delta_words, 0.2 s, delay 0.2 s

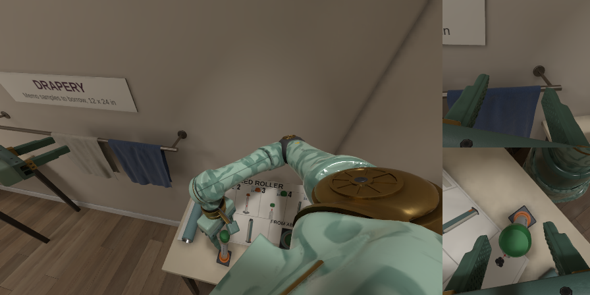R 11 514 201, 22 96 -18, -65 1 -76, 60. L -477 257 339, 41 9 91, 90 14 -42, 60. Base. Head -42 38. Camera 729, 0 61 79, 100 0 0

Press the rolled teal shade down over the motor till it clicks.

R left 4 up 21 away 4 tipaway 0 L right 4 down 5 near 2 cw 1 tipleft 2 B500500500
